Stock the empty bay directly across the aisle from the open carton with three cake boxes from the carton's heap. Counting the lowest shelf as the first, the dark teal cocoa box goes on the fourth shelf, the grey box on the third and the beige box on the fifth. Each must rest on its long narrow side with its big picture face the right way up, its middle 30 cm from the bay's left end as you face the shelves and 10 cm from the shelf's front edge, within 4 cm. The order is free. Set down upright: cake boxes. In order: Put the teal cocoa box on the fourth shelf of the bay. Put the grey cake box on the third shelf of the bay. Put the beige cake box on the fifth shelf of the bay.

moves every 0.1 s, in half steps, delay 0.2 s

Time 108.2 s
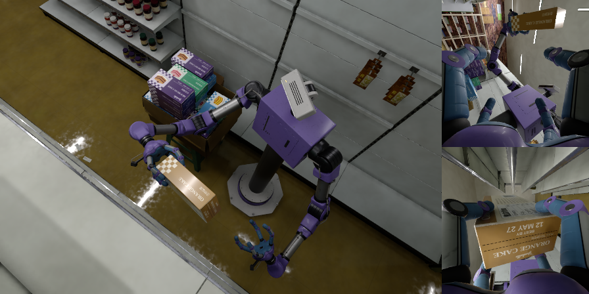C564 R462779354562504422554570547117t500431679i568498678m498566679r434503678 L559864299443448563479435427153t500586679i586500679m500414679r414500679

R447410479517532509500
R447428469515534509500
R451448468511534508500
R455464469509530508500
R462476474507526507500
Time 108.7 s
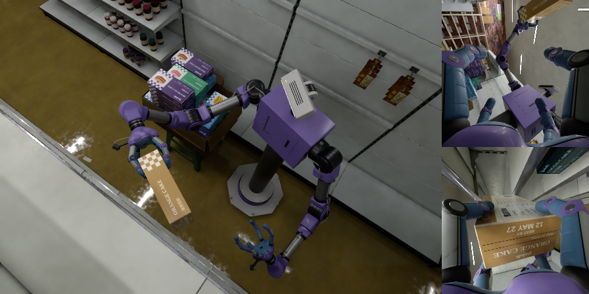C564 R447755349540524411559568544117t500431679i568498678m498566679r434503678 L559864299443448563479435427153t500586679i586500679m500414679r414500679

R472484478505522507500
R482492486 L500500500
R493498495
R498500498496502499500
R502500500
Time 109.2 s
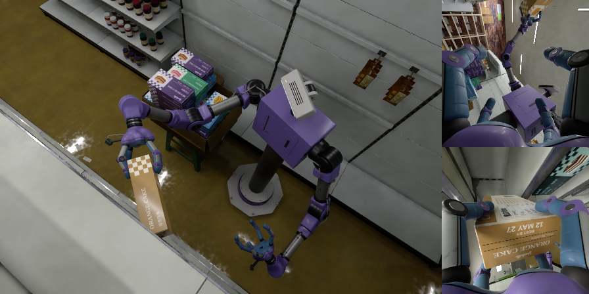C564 R439750344522531408562568538117t500431679i568498678m498566679r434503678 L558864299443448563479435427153t500586679i586500679m500414679r414500679

hold
R500500500496500499500
hold
hold
R501498484
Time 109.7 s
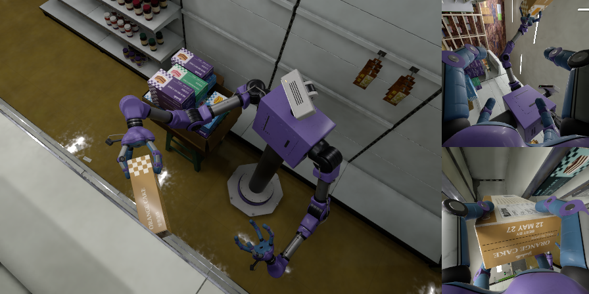C564 R439751344521531407563569537117t500431679i568498678m498566679r434503678 L558864299443448563479435427153t500586679i586500679m500414679r414500679

R503500466496500499500
R503500452
R502500449
R503502444
R504502438496500501500
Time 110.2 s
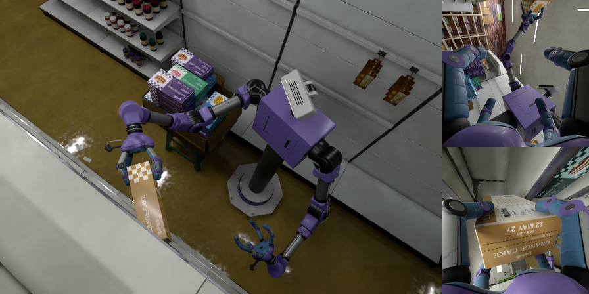C564 R440751336521530407562569537117t500431679i568498678m498566679r434503678 L558864299443448563479435427153t500586679i586500679m500414679r414500679

R500500439
R493502444
R485502452
R479502459
R476502467
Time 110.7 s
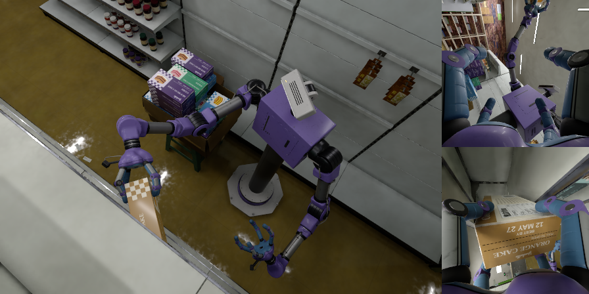C564 R439752320522530407562569537117t500431679i568498678m498566679r434503678 L558864299443448563479435427153t500586679i586500679m500414679r414500679

R477504471
R483510480
R490516490
R494516499
R498514500498500500500t499508499i487504499m504487498r513495498
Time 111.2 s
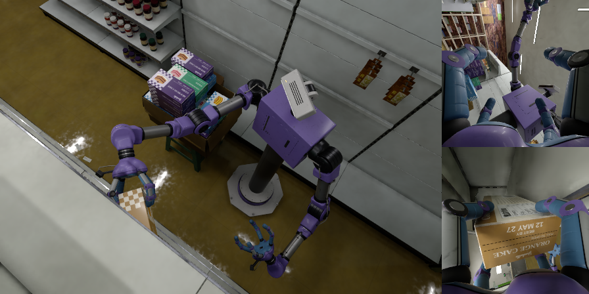C564 R435754312522530407562569537117t500431679i568498678m498566679r434503678 L558864299443448563479435427153t500586679i586500679m500414679r414500679

R500508500t500503500i496503500m503496500r504496500
Rt500499500i501500500m500501500r499500500
R498504500500500500500t500497500i503501500m501504500r497500500
Rt500496500i505502500m501505500r496499500
Rt500484500i518503500m503519500r481497500
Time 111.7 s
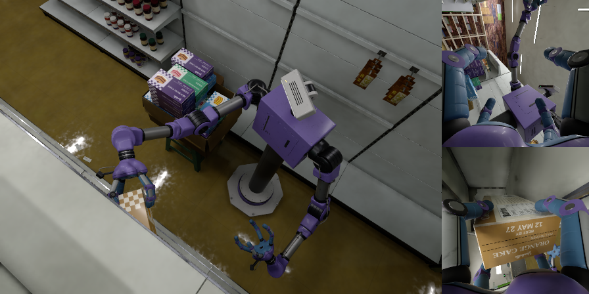C564 R434757312522530407562570537119t500429679i568496678m496567679r432504679 L558864299443448563479435427153t500586679i586500679m500414679r414500679

Rt500482500i518503500m504522500r481497500
Rt500488500i512502500m503515500r487498500
R500500500t500499500i503501500m501503500
Rt500503500r500499500
Rt500503500
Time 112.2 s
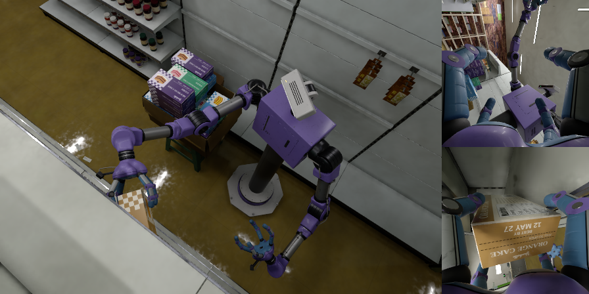C564 R434757312522530407562570537157t500412679i586500679m500588679r414501679 L558864299443448563479435427153t500586679i586500679m500414679r414500679

hold
Rt500501500m500499500
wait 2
R497488518
R492476533500502500500
R490472541500504498500
R493480533501508494500
R499502516498512491500
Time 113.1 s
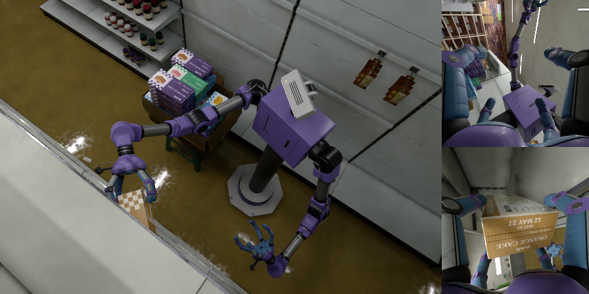C564 R432754317521530407562570536153t500414679i586500679m500586679r414500679 L558864299443448563479435427153t500586679i586500679m500414679r414500679

R506522501494514489500
R504532511490514490500
R502530531485512491500
R502534543485510491500
R505544538485508493500
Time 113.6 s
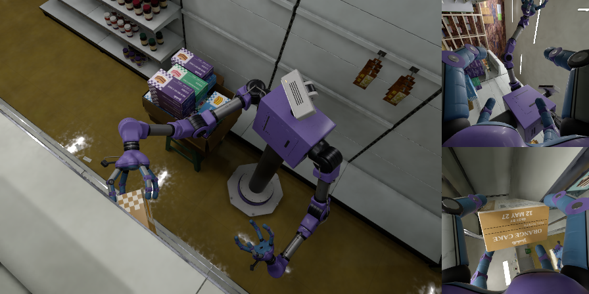C564 R432756320512525404571566526153t500414679i586500679m500586679r414500679 L559864299443448563479435427153t500586679i586500679m500414679r414500679

R513558515488510500500
R518570491491514504500
R522572484491514513500
R518570489492512521500
R503556494494510521500
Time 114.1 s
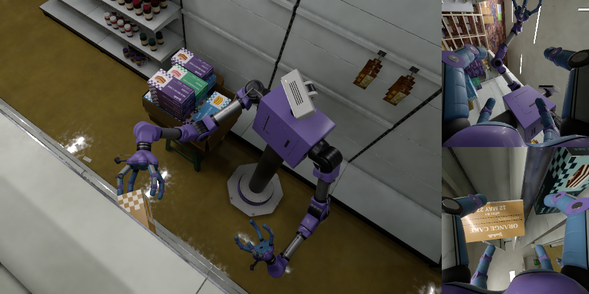C564 R435770326500513401574567508153t500414679i586500679m500586679r414500679 L559864299443448563479435427153t500586679i586500679m500414679r414500679

R487540491495508515500
R472520488
R462508488500500502500
R455500491500504502500
R452500497500508500500
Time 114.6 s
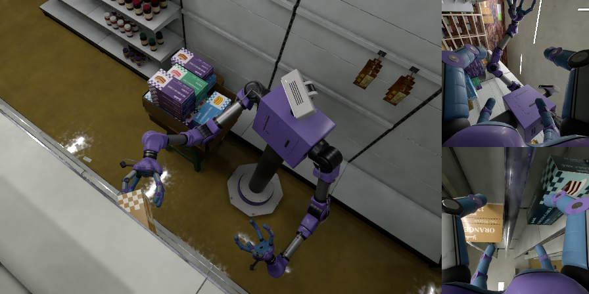C564 R432781323491508401564577500153t500414679i586500679m500586679r414500679 L558864299443448563479435427153t500586679i586500679m500414679r414500679

R451500499500510500500
R450500496500512500500r501499500
R450500494500514500500
R451500490500514498500r502499500
R451500488500514498500
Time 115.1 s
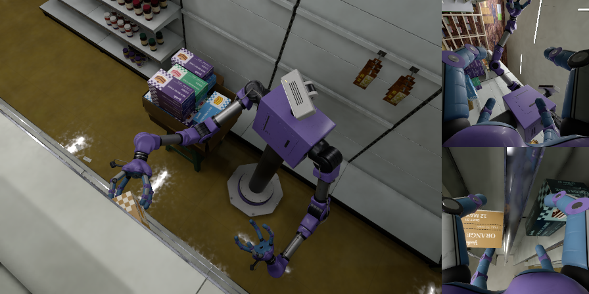C564 R419781322484507402564577496153t500414679i586500679m500586679r413501679 L558864299443448563479435427153t500586679i586500679m500414679r414500679

R452500486500516500500
R454500483500516500500
R455500481500514500500
R459502480500514500500
R463500481500514500500
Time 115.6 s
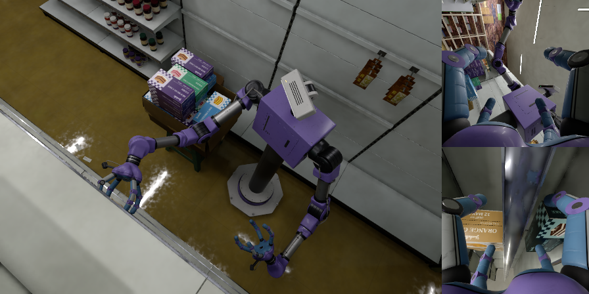C564 R405781319472508404563577488153t500414679i586500679m500586679r414500679 L558864299443448563479435427153t500586679i586500679m500414679r414500679

R469500480500512500500
R473500482502510500500
R478502486502508500500
R484500487500506500500
R491500492
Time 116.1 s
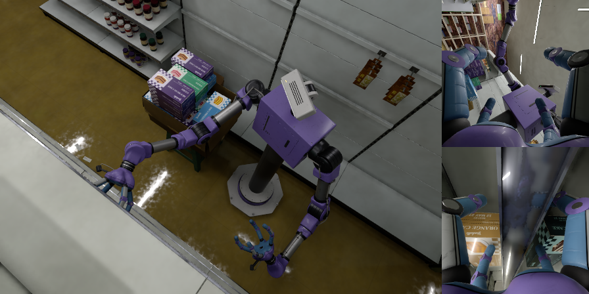C564 R396781314463508407561577482153t500414679i586500679m500586679r414500679 L558864299443448563479435427153t500586679i586500679m500414679r414500679

hold
R500500500500502500500
hold
hold
R506498520
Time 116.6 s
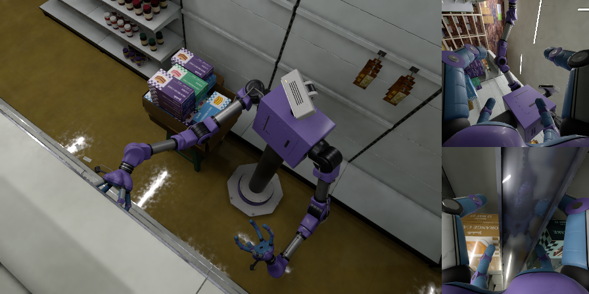C564 R394781313461508408561577481153t500414679i586500679m500586679r414500679 L558864299443448563479435427153t500586679i586500679m500414679r414500679

R514496542
R523496561r500501500
R529496571
R537498581501498496500
R545498584499496494500
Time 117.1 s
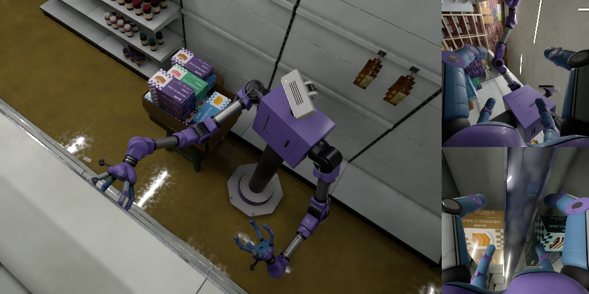C564 R398781322460508408561577480153t500414679i586500679m500586679r415500679 L558864299443448563479435427153t500586679i586500679m500414679r414500679

R552494577500494492500
R554490566500492490500
R555494554502490488500
R552506545503490486500
R548510538504492489500
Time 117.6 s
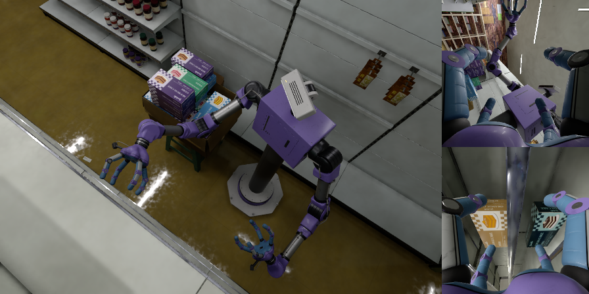C564 R410779341463509407566573481153t500414679i586500679m500586679r415500679 L559864299443448563479435427153t500586679i586500679m500414679r414500679

R539508530503494493500
R524504515503494494500
hold
R500500500
hold
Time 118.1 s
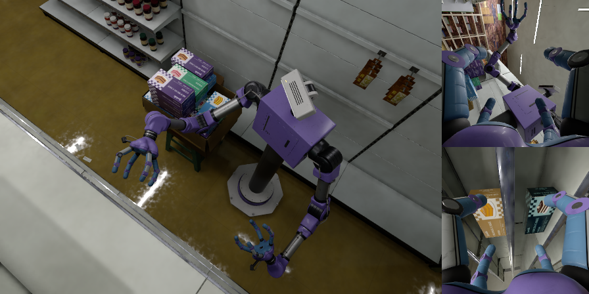C564 R421781350470515406573567487153t500414679i586500679m500586679r415500679 L558864299443448563479435427153t500586679i586500679m500414679r414500679

hold
hold
hold
hold
hold
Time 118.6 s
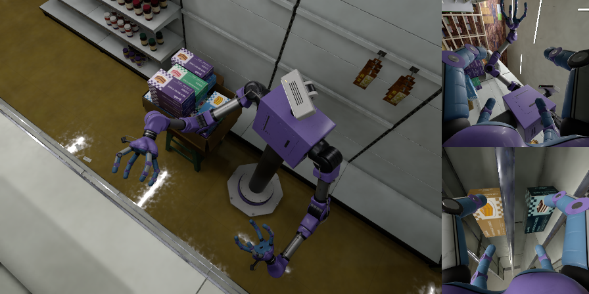C564 R421781350470515406573567488153t500414679i586500679m500586679r415500679 L558864299443448563479435427153t500586679i586500679m500414679r414500679

hold
hold
hold
hold
hold
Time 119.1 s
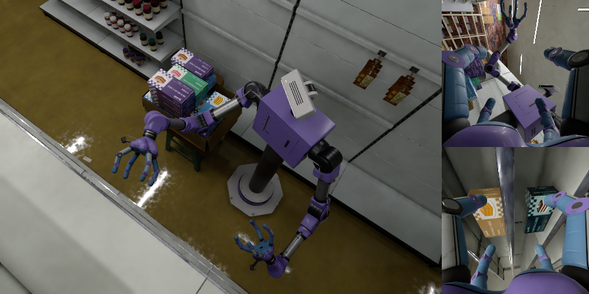C564 R421781350470515406573567488153t500414679i586500679m500586679r415500679 L558864299443448563479435427153t500586679i586500679m500414679r414500679

done
